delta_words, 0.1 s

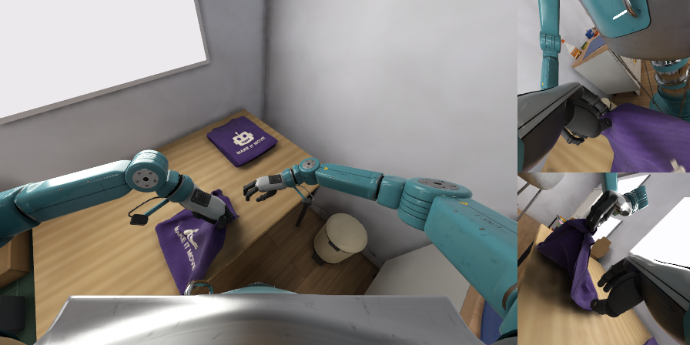R -18 549 311, -50 86 -5, -86 -50 -8, 26, tips 15 26 124, 21 68 125, 4 67 125. L -119 465 186, 0 100 0, -99 0 14, 0, tips 14 -43 122, 22 -57 125, 4 -56 124. Base. Head 0 52. Camera 688, 0 79 62, 100 0 0

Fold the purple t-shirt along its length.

R right 9 down 4 away 1 tipaway 0 close 1t500500500i500500500m500500500 L right 8 down 16 away 10 cw 5t507467481i497524487m501512494 B500500500
